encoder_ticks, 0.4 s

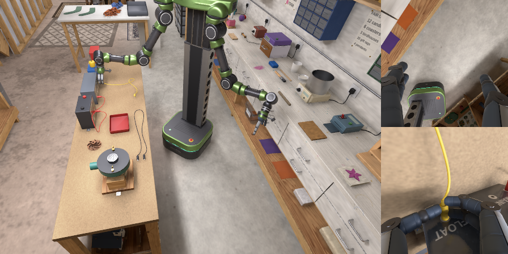R joints 39 25 80 -16 -101 -85, 531 -555 877, 37 23 -90, 63 65 42, 5, tips 0 -13 126, 12 8 130, -12 11 130. L joints 84 22 78 44 -96 92, 227 739 848, 8 6 -100, 99 -15 7, 126, tips 0 75 145, 12 -74 147, -12 -74 147. Torso joints 638. Base. Camera 1495 877 1972, -62 -35 -70, -53 84 5
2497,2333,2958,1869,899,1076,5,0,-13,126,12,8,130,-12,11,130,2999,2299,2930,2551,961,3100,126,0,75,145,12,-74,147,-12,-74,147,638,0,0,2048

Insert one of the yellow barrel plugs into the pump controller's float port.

2497,2333,2958,1869,899,1075,11,0,-18,128,12,17,130,-12,17,130,2999,2299,2930,2552,960,3099,126,0,75,145,12,-74,147,-12,-74,147,638,0,0,2048
